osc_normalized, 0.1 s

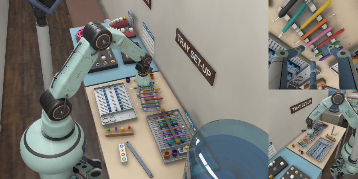R 429 219 71, 1 0 -100, 34 -94 0, 55, tips 0 -36 147, 31 18 146, -31 18 146. Base. Camera 212 -934 1168, 10 73 -67, 99 -16 -2

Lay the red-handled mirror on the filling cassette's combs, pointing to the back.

[0.050, -0.015, -0.003, 0.008, -0.008, -0.112, 0.23, 0.000, 0.000, 0.000, 0.000, 0.000, 0.000, 0.000, 0.000, 0.000, 0.000, 0.000, 0.000]
